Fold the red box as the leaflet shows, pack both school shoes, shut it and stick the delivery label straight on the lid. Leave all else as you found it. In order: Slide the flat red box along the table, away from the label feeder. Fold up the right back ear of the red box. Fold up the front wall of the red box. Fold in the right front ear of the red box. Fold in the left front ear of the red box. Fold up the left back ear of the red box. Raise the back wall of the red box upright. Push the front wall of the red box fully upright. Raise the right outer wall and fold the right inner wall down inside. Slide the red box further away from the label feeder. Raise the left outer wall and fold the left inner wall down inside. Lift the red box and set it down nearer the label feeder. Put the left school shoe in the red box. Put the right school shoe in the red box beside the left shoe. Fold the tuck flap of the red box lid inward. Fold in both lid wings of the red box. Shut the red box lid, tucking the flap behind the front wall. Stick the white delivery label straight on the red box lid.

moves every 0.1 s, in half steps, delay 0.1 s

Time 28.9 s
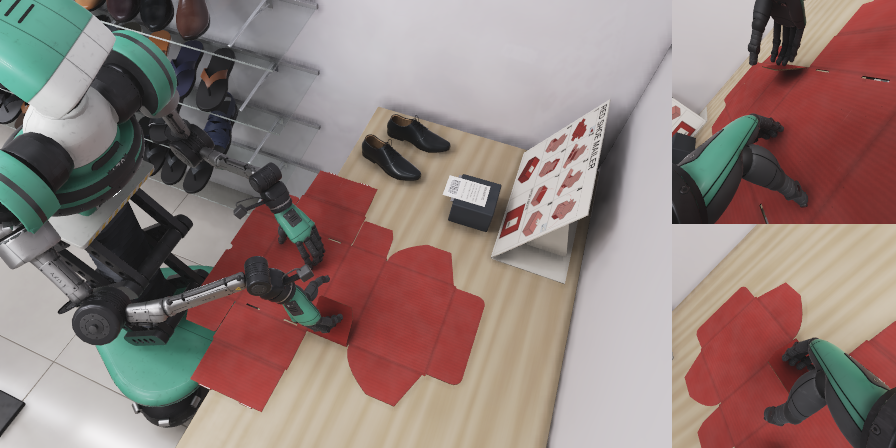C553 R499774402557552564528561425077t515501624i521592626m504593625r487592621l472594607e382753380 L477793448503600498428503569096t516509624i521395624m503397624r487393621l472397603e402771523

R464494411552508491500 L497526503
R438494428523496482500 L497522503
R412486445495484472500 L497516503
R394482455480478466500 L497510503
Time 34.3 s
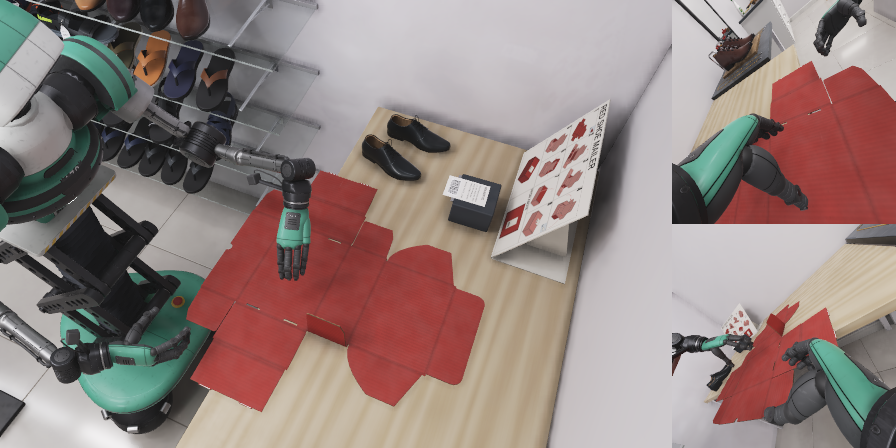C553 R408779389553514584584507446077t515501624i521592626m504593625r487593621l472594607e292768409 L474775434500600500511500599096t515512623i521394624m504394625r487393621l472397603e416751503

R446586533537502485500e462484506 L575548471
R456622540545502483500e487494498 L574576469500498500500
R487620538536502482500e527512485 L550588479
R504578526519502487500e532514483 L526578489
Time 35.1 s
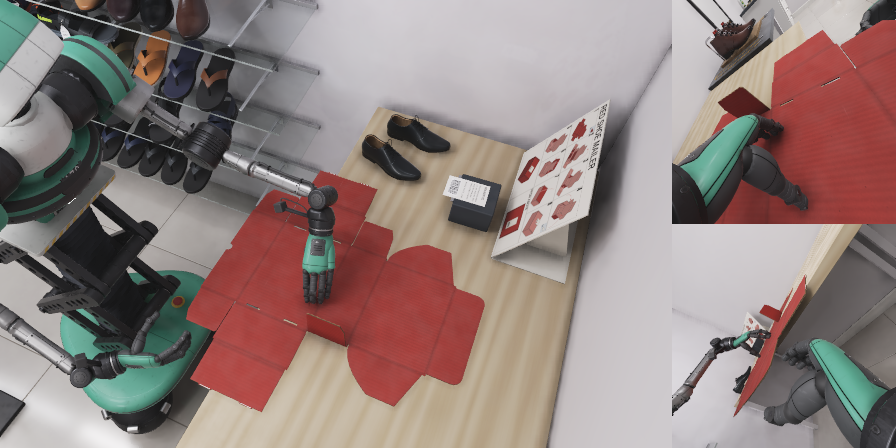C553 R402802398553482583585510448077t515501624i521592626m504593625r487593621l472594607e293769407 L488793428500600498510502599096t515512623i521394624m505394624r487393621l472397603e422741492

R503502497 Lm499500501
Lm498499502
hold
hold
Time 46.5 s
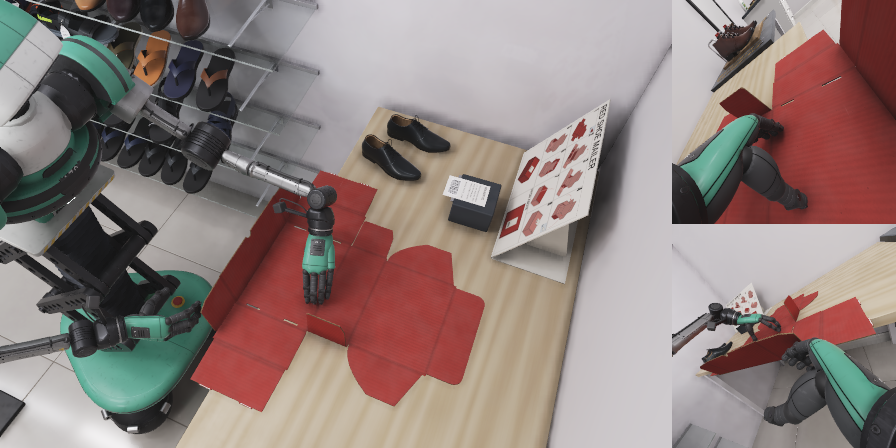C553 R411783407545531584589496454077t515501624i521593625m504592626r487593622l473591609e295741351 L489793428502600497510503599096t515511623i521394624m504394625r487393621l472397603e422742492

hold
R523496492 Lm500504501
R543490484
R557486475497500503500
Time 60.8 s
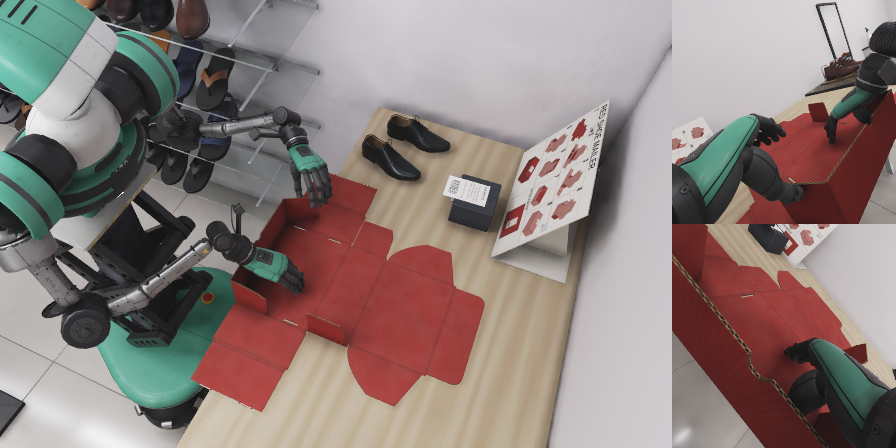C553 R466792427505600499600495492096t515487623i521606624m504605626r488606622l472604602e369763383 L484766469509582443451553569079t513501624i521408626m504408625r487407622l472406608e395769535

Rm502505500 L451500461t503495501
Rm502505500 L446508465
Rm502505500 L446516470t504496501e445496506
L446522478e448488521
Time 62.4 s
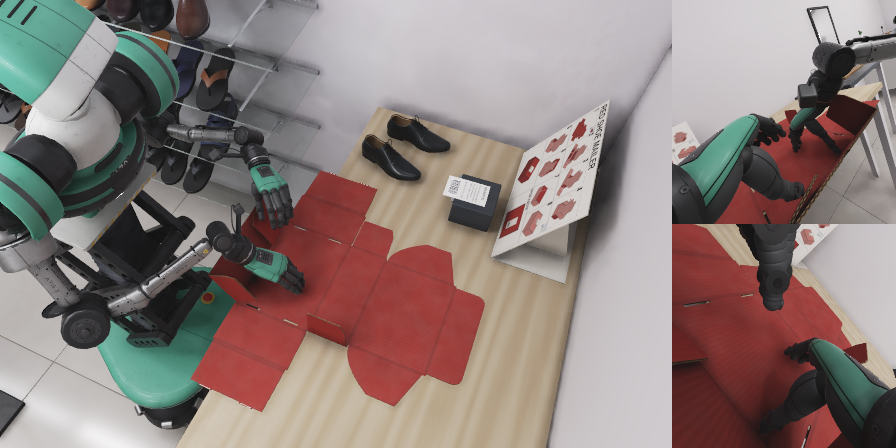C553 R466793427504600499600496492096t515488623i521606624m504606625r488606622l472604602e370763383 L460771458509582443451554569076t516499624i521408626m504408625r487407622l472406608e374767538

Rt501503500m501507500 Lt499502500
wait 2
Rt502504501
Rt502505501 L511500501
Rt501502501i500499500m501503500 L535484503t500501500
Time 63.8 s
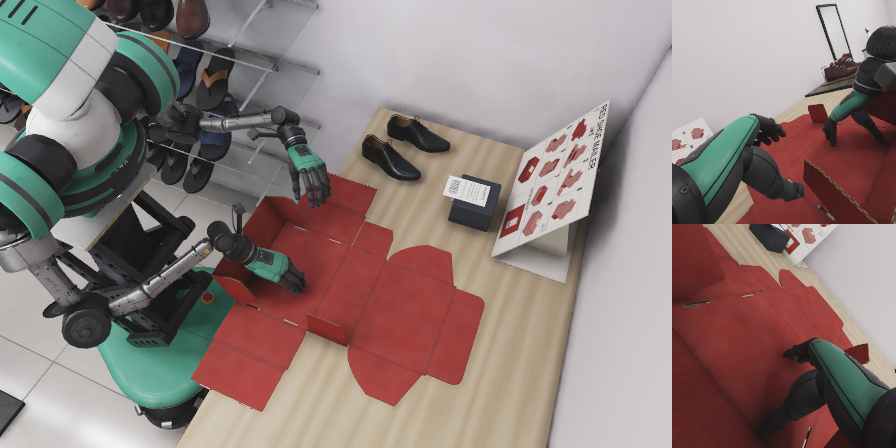C553 R466793427503600499600497492096t514488623i521601626m503605624r488606622l472604602e370763383 L484765471509582443451554569077t515499624i521408626m504408625r487407622l472406608e396767540

Rt501503501 L503502497
Ri500503499 L504502499
Rt501502501
L504502499
L506504498
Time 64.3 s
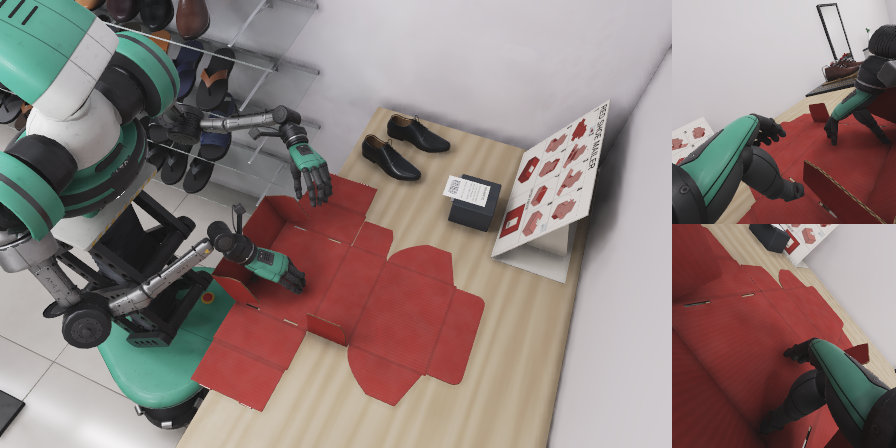C553 R467793427503600499600497492096t514487623i521603625m503605624r488606622l472604602e370763383 L484765471509582443451554569077t515499624i521408626m504408625r487407622l472406608e396767540

hold
hold
Rt501501501m501501502
L504502499
Ri500502499
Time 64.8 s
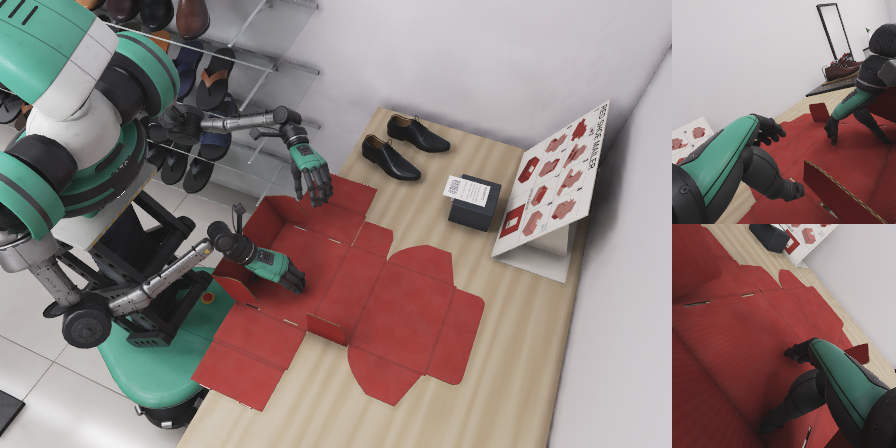C553 R467793427503600499600497492096t515487623i521603625m503605624r488606622l472604602e370763383 L485766471509582443451554569077t515499624i521408626m504408625r487407622l472406608e396767540

R497524497 L520502508496492508500
R497520497 L546500523487480519500
R499516498 L571498535480468528500
R499510498 L584496544473462534500
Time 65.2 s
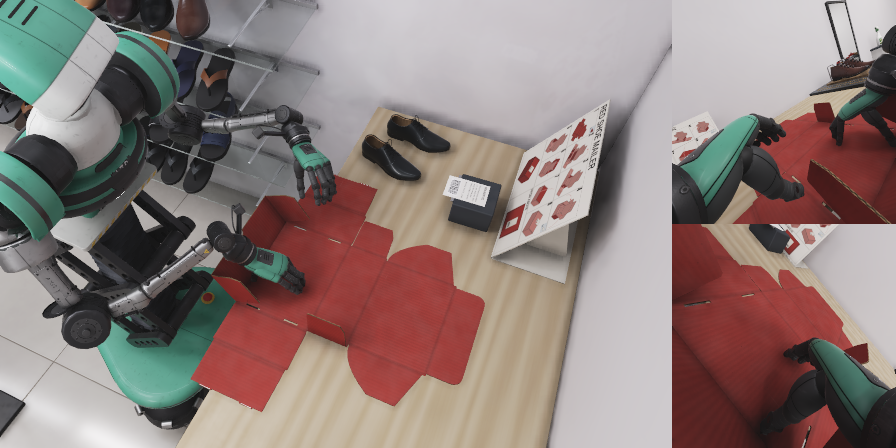C553 R466793427503600499600497493096t515487623i521602625m504606624r488606622l472604602e370763383 L488766473508580441444553564077t515499624i521408626m504408625r487407622l472406608e397767539

R499508498 L587496545472458537500
R499506498 L585494541473458539500
R497506499501498502500 L580494530473458540500
R496506501499498496500 L571492517476462542500
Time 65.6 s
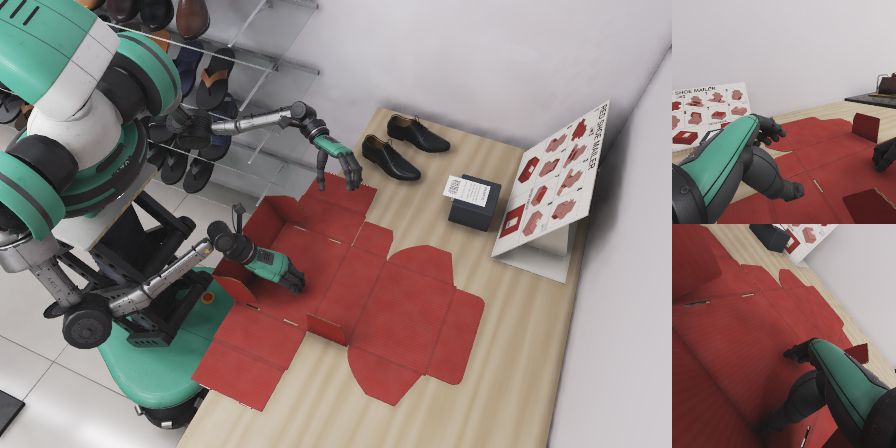C553 R466792427502600499600498493096t515488623i521601626m504606625r488606622l472604602e370763383 L505764481507570429418545535077t515499624i521408626m504408625r487407622l472406608e403768535

R494504502495500491500 L564492502476464542500
R494504502493500485500 L558490491478466543500e541496465
R494504502492500482500 L554490484477468546500
R492504503491500478500 L553488480477470546500
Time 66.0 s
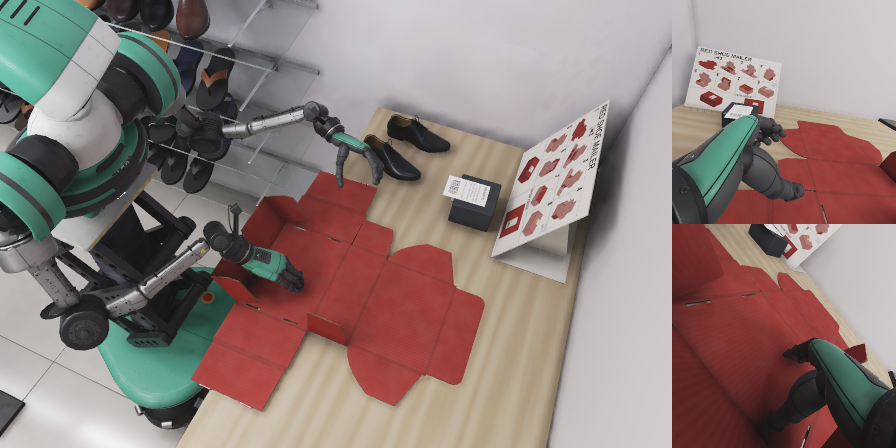C553 R466792427509600497599491493096t515488623i521601626m504606626r488606622l472604602e367764383 L518762482507558419403522507077t515499624i521408626m504408625r487407622l472406608e411767530

R492504503491500478500 L550490479478470547500
R492504503491500478500 L544492479478472547500
R494504502491500480500 L537496485478474549500
R496506501492500482500 L533500491479478551500
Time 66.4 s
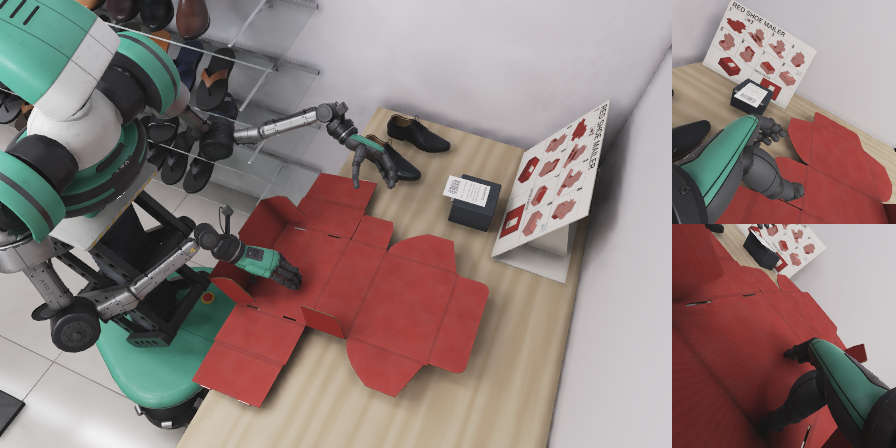C553 R465792427523597490597476494096t515488623i521601626m504607626r488606622l472604602e362765382 L528759478507547412402488486077t515499624i521408626m504408625r487407622l472406608e421765523

R498506501494500487500 L528504497478482554500
L526508502477486558500
L523512507478488560500
L521510508478492560500
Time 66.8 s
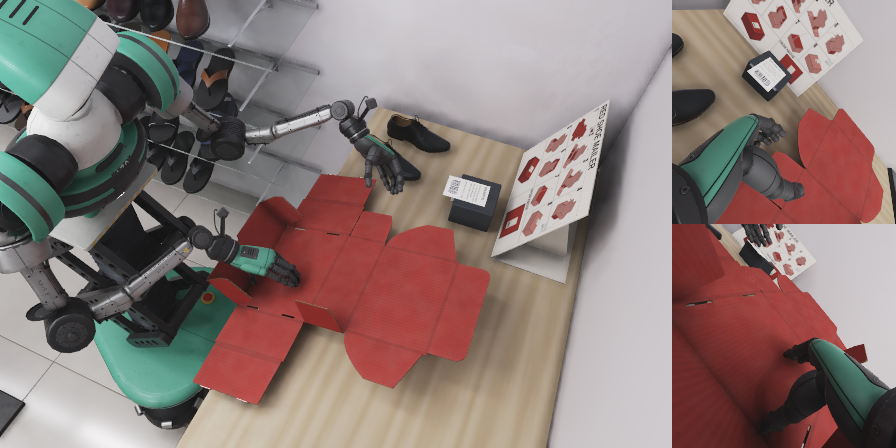C553 R465792428531594486595468495096t515488623i521601626m504607626r488606622l472604602e359766382 L534759477503534406416450479077t515499624i521408626m504408625r487407622l472406608e430760519

L517512507481494557500
L515510508483494550500
L510508505489496535500
L505502503493498517500
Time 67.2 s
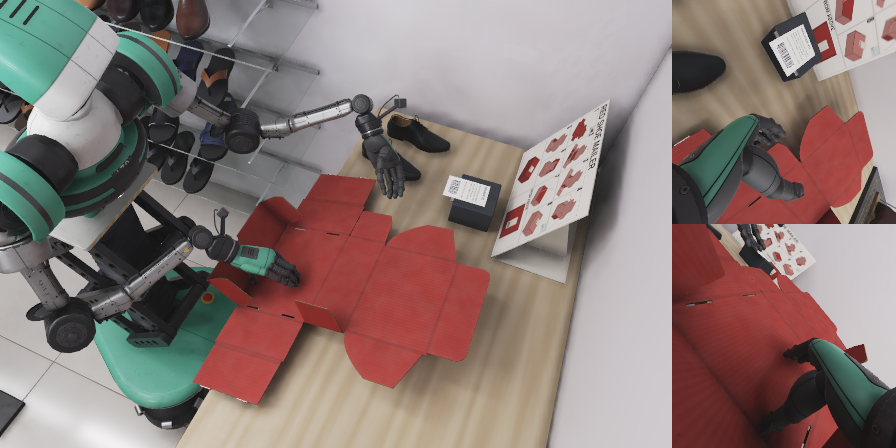C553 R465792428531594486595468495096t515488623i521601626m504606626r488606622l472604602e359766382 L537761478497520402443419485077t515499624i521408626m504408625r487407622l472406608e441751517

hold
hold
hold
hold
hold
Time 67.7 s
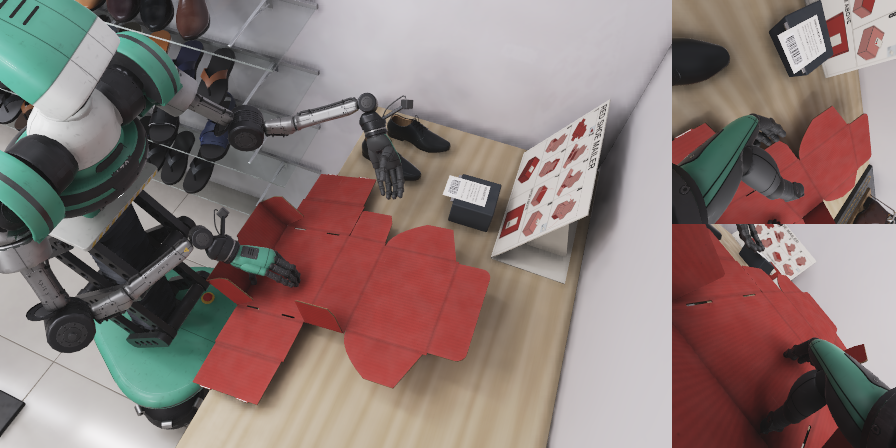C553 R465792428531594486595468495096t515488623i521601626m504606626r488606622l472604602e359766382 L538761478497517402450415487077t515499624i521408626m504408625r487407622l472406608e443749517

hold
L498500501
hold
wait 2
L505530496498504513500
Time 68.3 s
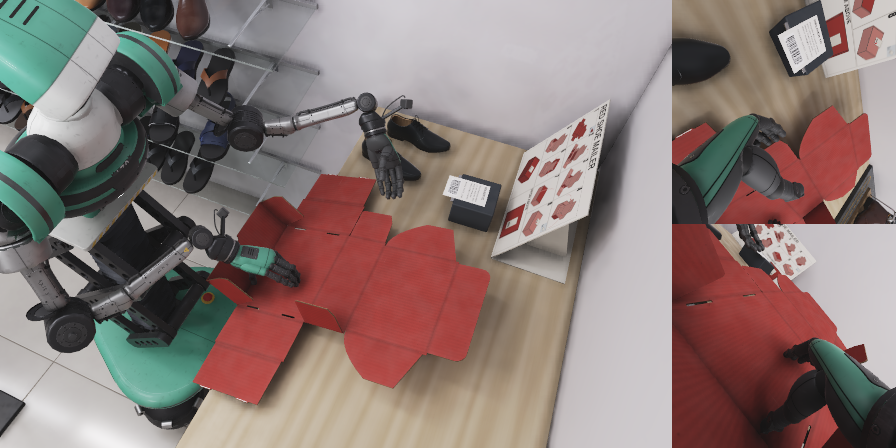C553 R465792428531594486595468495096t515488623i521601626m504606626r488606622l472604602e359766382 L537761479497517402449415487077t515499624i521408626m504408625r487407622l472406608e442750517

L506558494496508527500
L506572487494510532500
L503568482493510530500
L496550474496506520500
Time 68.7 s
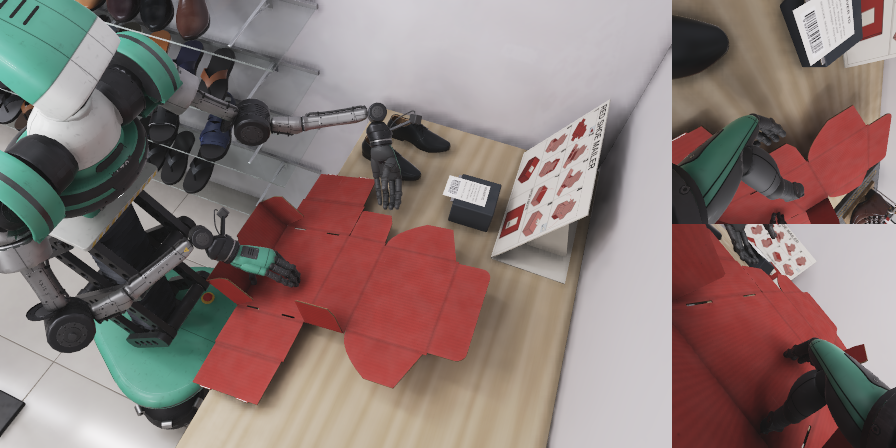C553 R465792428531594486595468495096t514488623i521601626m504606626r488606622l472604602e359766382 L538772477489512401464407493077t515499624i521408626m504408625r487407622l472406608e447744517

L488530464
L480514452
L477502449
L477496451
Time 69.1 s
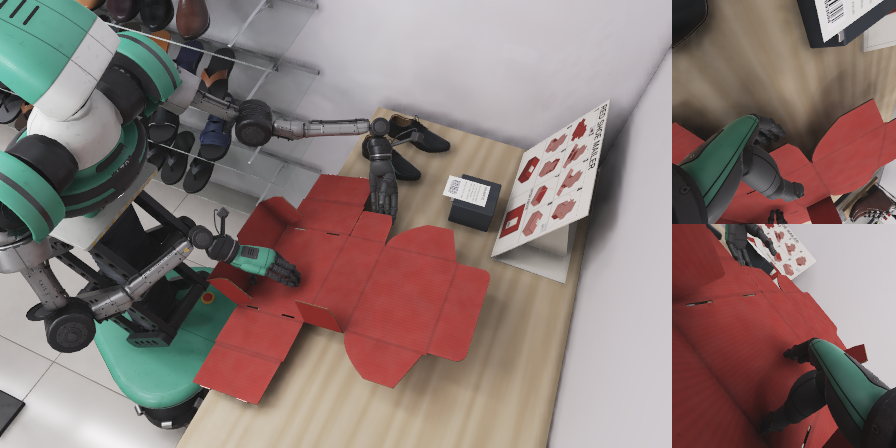C553 R465792428531594486595468495096t514488623i521601626m504607626r488606622l472604602e359766382 L535777469486511402470405494077t515499624i521408626m504408625r487407622l472406608e449742514

R499506498500500500500 L482494458
R503506497503500509500 L488494477
R504506494508500518500 L494494494499500498500
R508508493510500524500 L499492503l500499500
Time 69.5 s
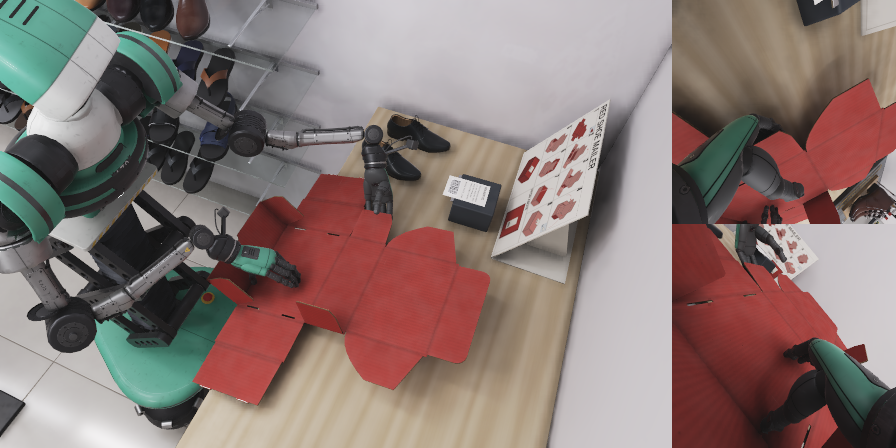C553 R465792428527595488596472495096t515488623i521602626m504607625r488606622l472604602e360765382 L532776462486511402469405494077t515499624i521408626m504408625r487407622l472406608e445747510

R508508493511500526500e530490496 L499494504499502498500
R506510494511500528500 L499496503499502498500
R506510494511500526500 L499498503499500496500
R504512494509502522500 L499502498i500502500
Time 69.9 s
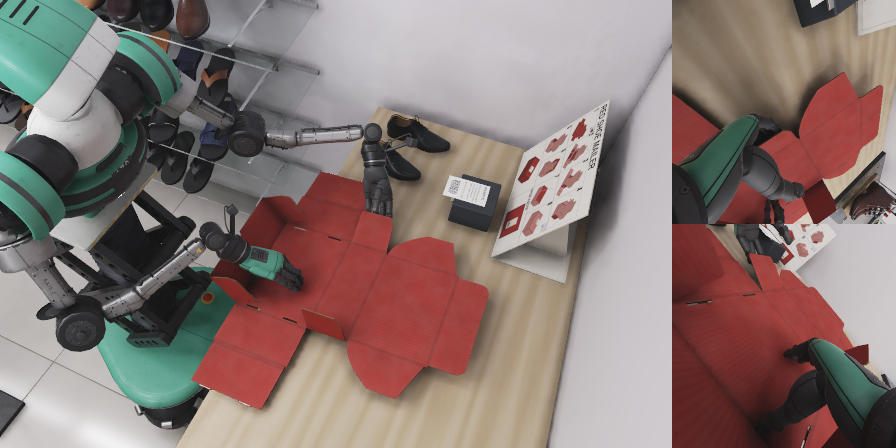C553 R466792427511599496599489494096t515488623i521602625m504607625r488606622l472604602e366764382 L531775463486511402468406494078t515499624i521406625m504407625r487407622l472407608e444748511

R503514495506502519500 L499504496501500496500
R501516496504500511500 L499506492501500496500
R499520496 L497508491502500493500i500503500
R499524496 L493504485501500491500
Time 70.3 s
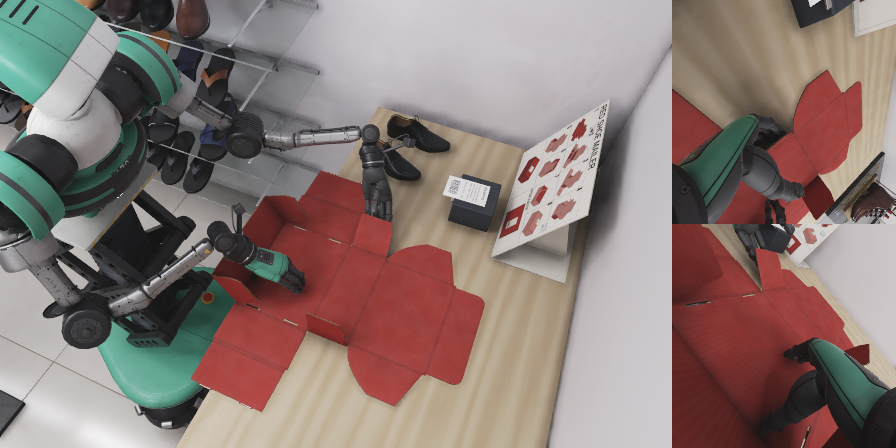C553 R466792427503600500600497494096t515488623i521602625m505606625r488606622l472604602e370763383 L531776462487511402465407494077t515499624i521407625m504407625r487407622l472407608e443749510

R499528496 L486496477504500488500
L475480462511500477500e459540503
Rt500502501 L463470445518500466500e448546507
L458472438524504465500e453538511
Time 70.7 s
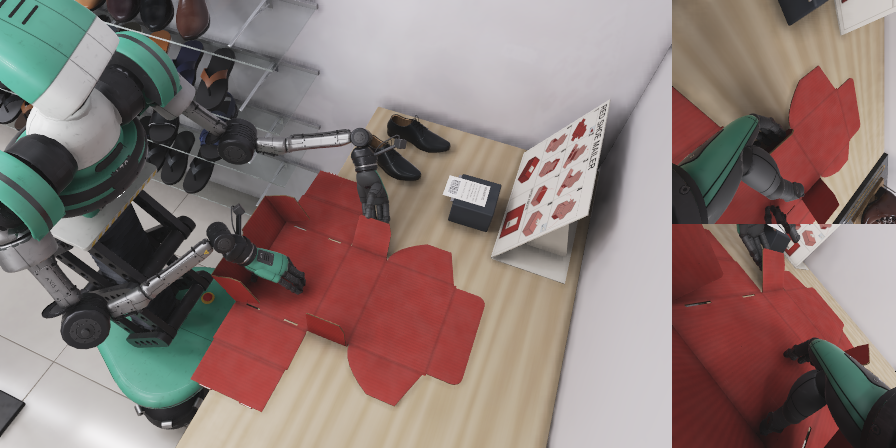C553 R467793427504600500600496494096t515487622i521602625m504605624r488606622l472604602e369763383 L527774457489519402453413489076t515499624i521408625m504408625r487407622l472407608e437755510

L463486439527508468500e470522518
L468500443528510472500i500500501e484512516
L472510446531512473500i500499500
L472518448532512475500
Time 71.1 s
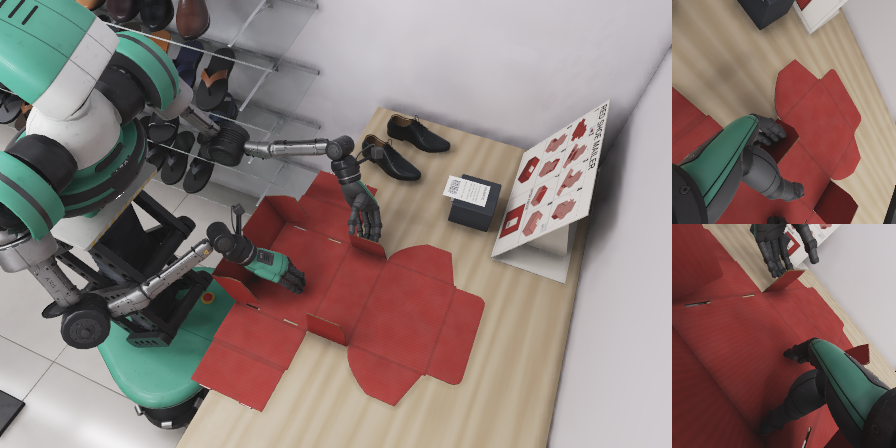C553 R467793427504600500600496493096t515487623i521602625m504605624r488606622l472604602e370763383 L519772446491540409434429476077t515499624i521409626m504406625r487407622l472407608e430760513

L475526449532512477500m500503500
L479532454529512480500
L483534461526510483500m500501500
L488530470519508487500m500499500
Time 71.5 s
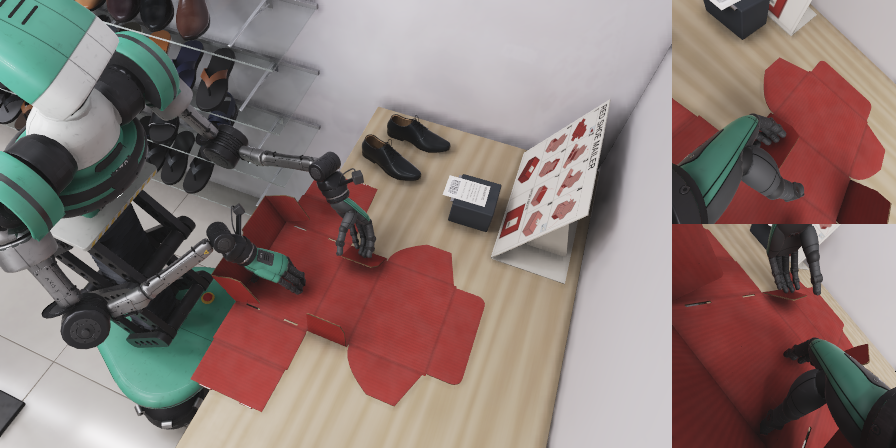C553 R466793427504600500600496493096t515487623i521602625m504606624r488606622l472604602e370763383 L514777437492560420421447468076t515499624i521408625m504409625r488406621l472407608e429761512

L493526479514506491500
L499516490508504497500r500501500
hold
Lr500501500
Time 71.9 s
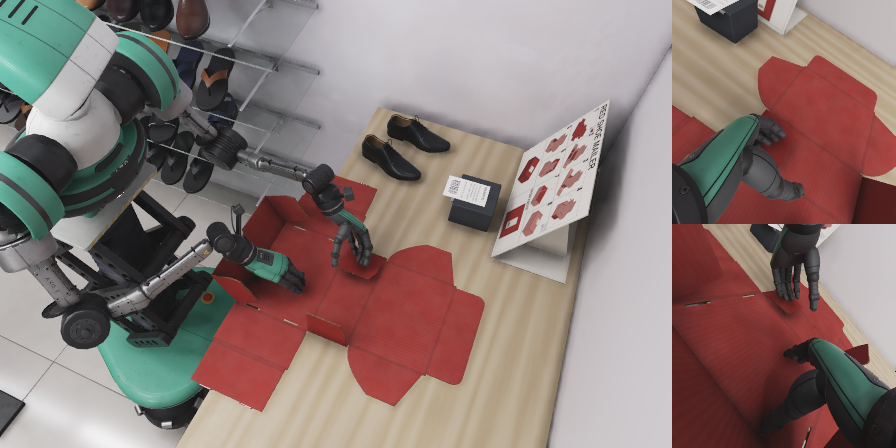C553 R466793427504600500600496493096t515487623i521602625m504606624r488606622l472604602e370763383 L512782434492567426417455467076t515499624i521408625m504408625r488407621l472407608e428762510

hold
L503502497500500500500
hold
hold
Lr499501501
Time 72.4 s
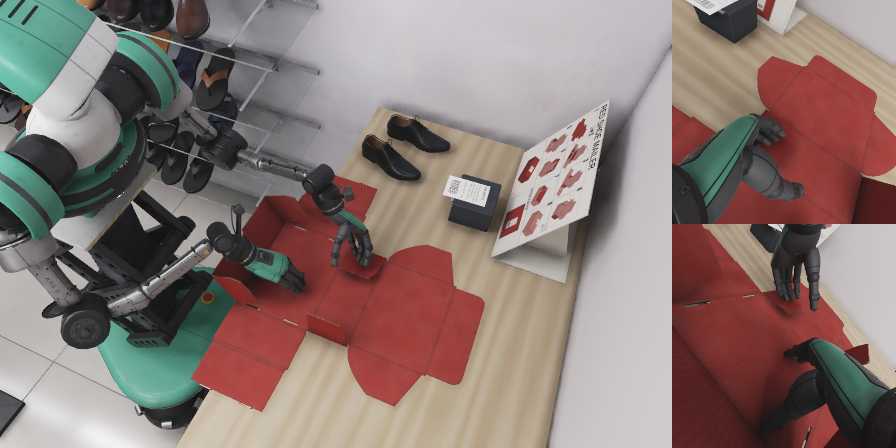C553 R466793427504600500600496493096t515487623i521602625m504606624r488606622l472604602e370763383 L512781434493567426417455467076t515499624i521408625m504408625r488407621l472407608e428761510

hold
hold
L502504499
hold
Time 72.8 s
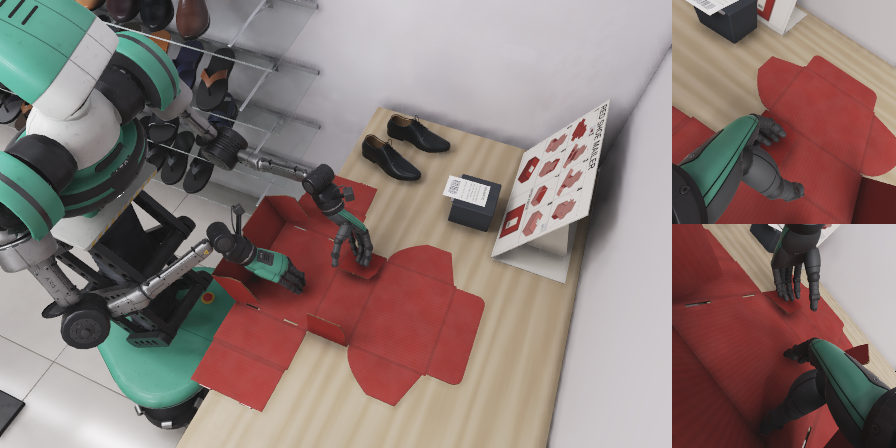C553 R466793427504600500600496493096t515487623i521602625m504606624r488606622l472604602e370763383 L512781434493567426417455467076t515499624i521408625m504408625r487408622l472407608e428761510

hold
L505500503497498503500r500499500
L515482518487494511500
L525462536475488519500r500499499
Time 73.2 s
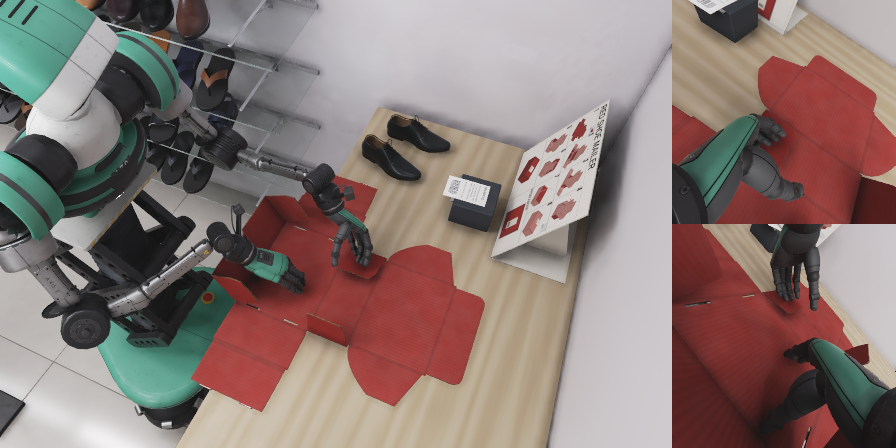C553 R466793427504600500600496493096t515487623i521602625m505606624r488606622l472604602e370763383 L512781434492566425418453467076t515499624i521408625m504408625r487408622l472407608e428762510

L535456554464486525500
L541466566459486530500
L549482578456484538500
R497526497 L556494578455488536500
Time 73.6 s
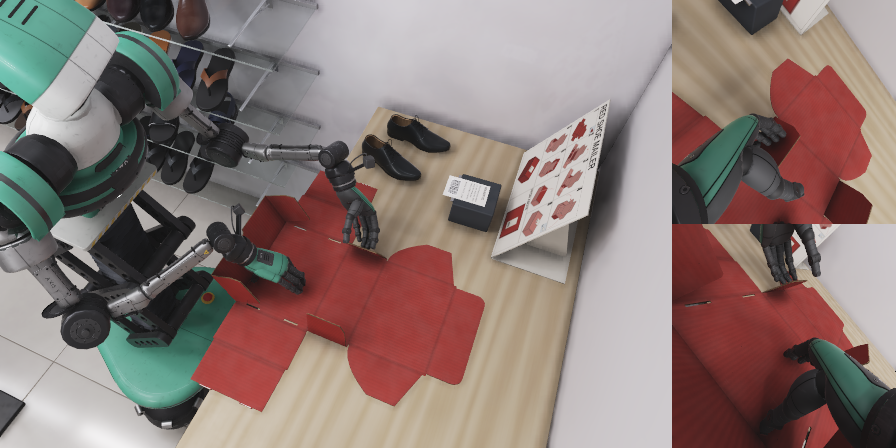C553 R466793427504600500600496493096t515487623i521602625m505606624r488606622l472604602e370763383 L519772445490544411431432474076t515499624i521408625m504408625r487407621l472407608e430761512

R497520497 L555504545464504512500
R495514497 L551506502474520479500
R496506495 L551506470481530456500
R499498496 L553504463481534449500
